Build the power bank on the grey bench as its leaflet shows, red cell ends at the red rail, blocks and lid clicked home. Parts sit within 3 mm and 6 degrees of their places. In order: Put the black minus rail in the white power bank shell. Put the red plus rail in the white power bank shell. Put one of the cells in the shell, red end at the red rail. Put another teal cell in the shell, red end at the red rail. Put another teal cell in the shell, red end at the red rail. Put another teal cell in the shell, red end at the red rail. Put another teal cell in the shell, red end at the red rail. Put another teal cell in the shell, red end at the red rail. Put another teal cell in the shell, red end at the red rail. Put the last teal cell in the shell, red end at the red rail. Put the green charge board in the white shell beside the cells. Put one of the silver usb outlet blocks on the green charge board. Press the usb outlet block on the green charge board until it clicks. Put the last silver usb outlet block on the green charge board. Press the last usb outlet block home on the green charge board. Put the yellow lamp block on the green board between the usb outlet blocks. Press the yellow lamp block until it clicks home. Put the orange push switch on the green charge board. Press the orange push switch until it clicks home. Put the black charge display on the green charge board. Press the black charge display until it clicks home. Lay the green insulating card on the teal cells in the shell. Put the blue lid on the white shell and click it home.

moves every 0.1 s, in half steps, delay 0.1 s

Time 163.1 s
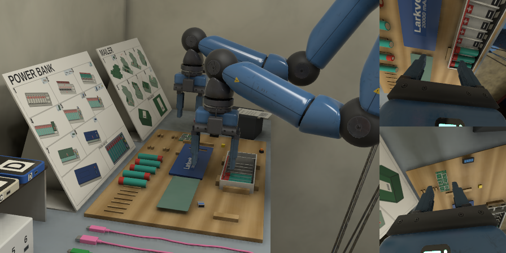C516 R506591590500600500597500477046e583544570 L518595502501600500599499483078e588553463

L396498473
L396498473
L397498474500502503500
L399500475
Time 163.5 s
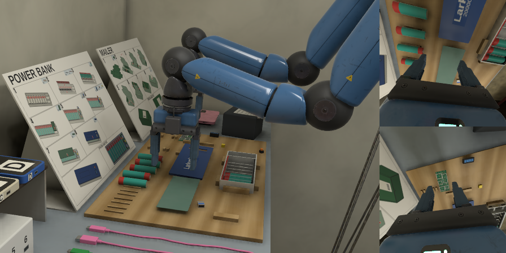C516 R506591590500600500597500477046e583544570 L495595496501600500599499483078e571547467

L408502476
L429508482
L454514488
L479514495
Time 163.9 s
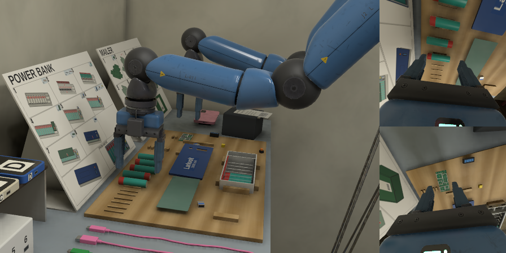C516 R506591590500600500597500477046e583544570 L477597491501600500598499483078e555538468

L496512499
hold
L502502501
hold
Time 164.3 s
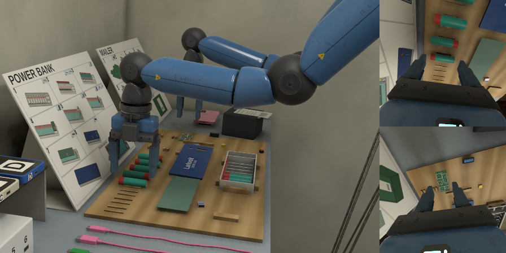C516 R506591590500600500597500477046e583544570 L476599491500600500598500483078e552536468

hold
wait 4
L500504500
L500508500
L498514499
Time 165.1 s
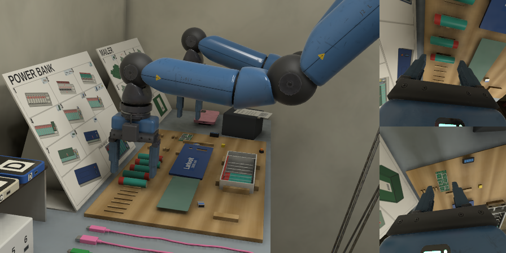C516 R506591590500600500597500477046e583544570 L476600491500600500598500483078e552536468

L501518498
L501514498
L500510500
L500504500
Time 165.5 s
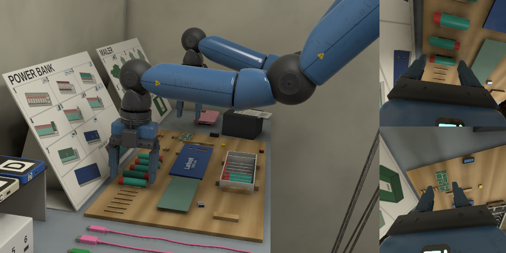C516 R506591590500600500597500477046e583544570 L476603491500600500598500483078e552536468

hold
L500500500500498500482
hold
hold
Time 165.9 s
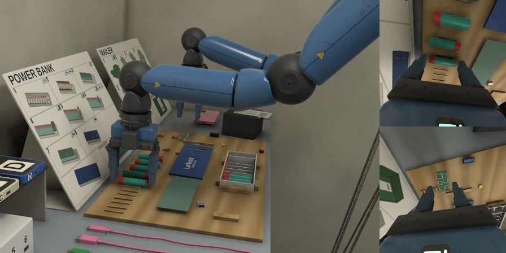C516 R506591590500600500597500477046e583544570 L476604491500600500599500483078e552536468

hold
hold
hold
L500496500
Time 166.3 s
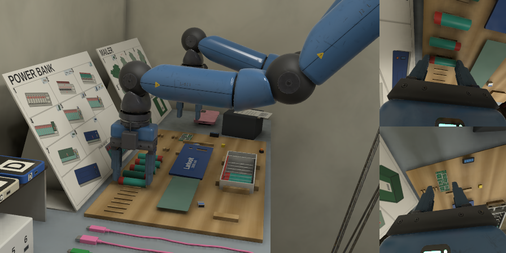C516 R506591590500600500597500477046e583544570 L476604491500600500599500483064e552536468

L500490500
L503480500
L509468502
L516460505
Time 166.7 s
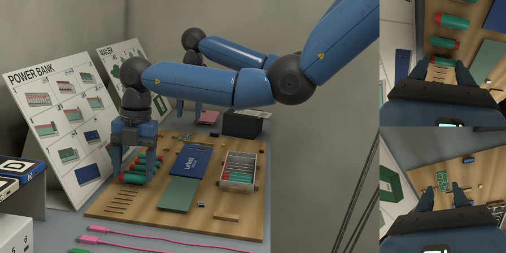C516 R506591590500600500597500477046e583544570 L476600491500600500599500483064e552536468

L538468513
L563482522
L583492529
L595498533
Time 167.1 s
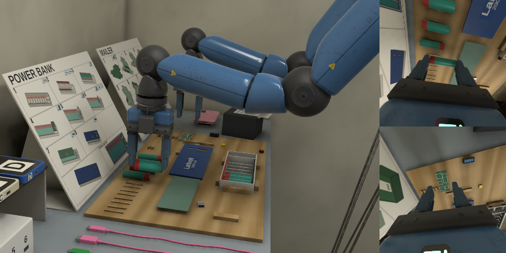C516 R506591590500600500597500477046e583544570 L486595494500600500599500484064e560541468

L599500534
L602500533
L599502534
L599502534
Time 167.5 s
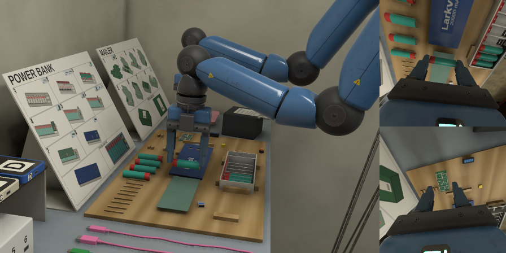C516 R506591590500600500597500477046e583544570 L508594502500600500599500483064e576549467

L599500534
L599500534
L589504531
L573506526
